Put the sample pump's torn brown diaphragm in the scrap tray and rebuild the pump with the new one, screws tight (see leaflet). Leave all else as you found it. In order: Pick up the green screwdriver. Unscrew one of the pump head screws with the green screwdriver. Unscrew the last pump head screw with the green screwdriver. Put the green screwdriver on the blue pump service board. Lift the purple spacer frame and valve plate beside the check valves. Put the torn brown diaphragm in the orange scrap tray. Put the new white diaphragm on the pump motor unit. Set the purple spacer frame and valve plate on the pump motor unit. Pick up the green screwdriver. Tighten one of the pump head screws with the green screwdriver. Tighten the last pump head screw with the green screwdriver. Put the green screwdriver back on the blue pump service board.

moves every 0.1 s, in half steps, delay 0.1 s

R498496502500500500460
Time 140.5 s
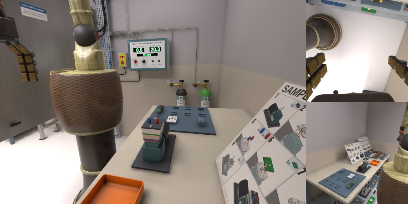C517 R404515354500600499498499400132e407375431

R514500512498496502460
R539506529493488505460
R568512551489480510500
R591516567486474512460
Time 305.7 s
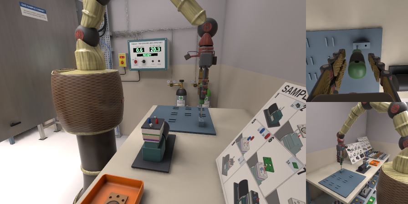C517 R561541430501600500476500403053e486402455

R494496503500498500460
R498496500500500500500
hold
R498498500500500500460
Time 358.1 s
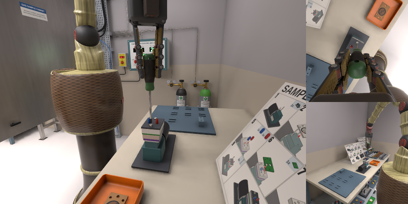C517 R500508360500600500408500461030e447383431

R496496501500384500500
R498496500500382500500
R498496500500382498500
R496496501500382498500
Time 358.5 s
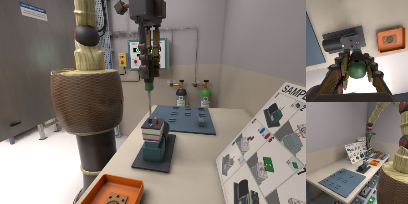C517 R500508359500600500471500404030e447383431

R496496501500382500500
R498494500500382500500
R500496500500382500500
R500496500500382498500
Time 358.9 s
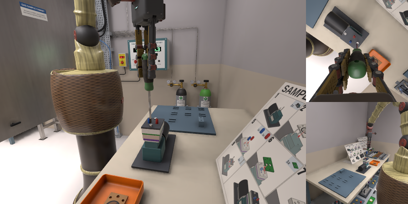C517 R500508359500600500554500416030e447383430

R500496500500382498500
R498496500500382498500
R498496502500382500500
R501498504500392500500
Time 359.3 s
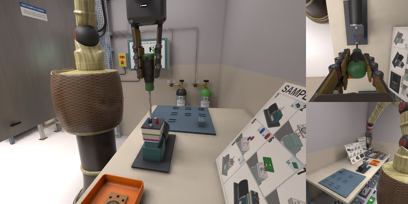C517 R500508358500600500599500487030e447383430

R501506504500432500500
R498512502500474500500
R496508503
R496504503
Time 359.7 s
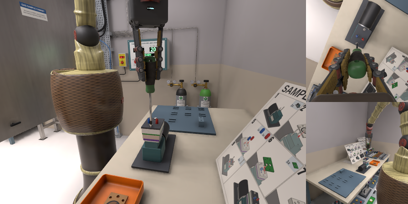C517 R500510358500600500596500529030e448384430

hold
hold
R496502503500548500500
R494502503500596500500
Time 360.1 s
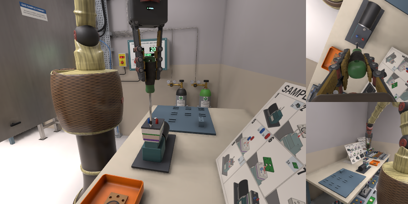C517 R500510358500600500597500525030e448384429

R495502505500618500500
R495502505500620500500
R495502507500620500500
R495502507500620500500
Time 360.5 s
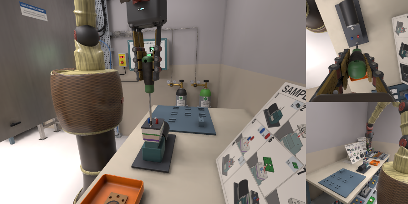C517 R500510358500600500583500445030e447384429

R495502507500620500500
R495502507502620500500
R497502507502620500500
R497502507502620500500
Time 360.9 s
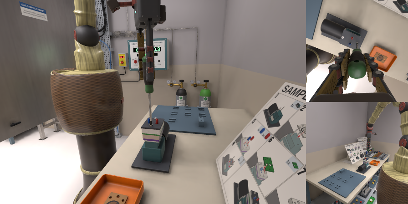C517 R500510359501600499512499401030e447384430

R497502507502620500500
R499502506502620500500
R499502506502620500500
R499502506502620500500
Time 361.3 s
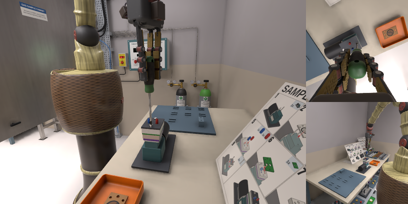C517 R500510359500600499432500427030e447383430

R499502506502620500500
R501502506502620500500
R501502506502620500500
R501502504502620500500
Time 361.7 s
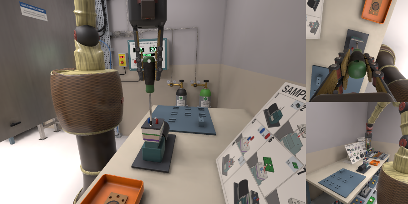C517 R500510359500600499400500505030e447384430

R499502504502620500500
R498502502502620498500
R498502502500620498500
R498502502500612500500
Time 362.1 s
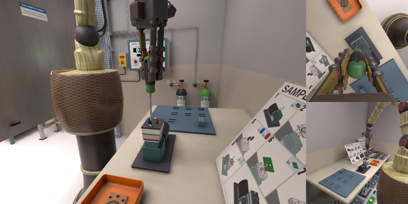C517 R501510359500600499439500579030e448384430

R498494502502572500500
R496486503502522498500
R497484505502460498500
R497488507502410498500
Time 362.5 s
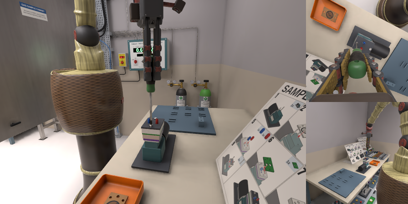C517 R501509359500600500472500596030e448384430

R495494507500386500500
R495496505500382500500
R496496503500382500500
R496496503500382500500
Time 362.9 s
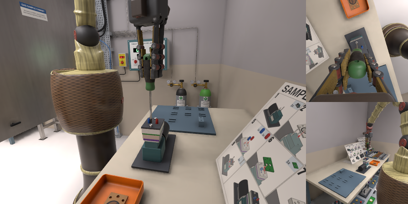C517 R501508360500600500411500545030e447383431

R494496503500382500500
R494496503502384500500
R494496501502384500500
R496496501500382498500
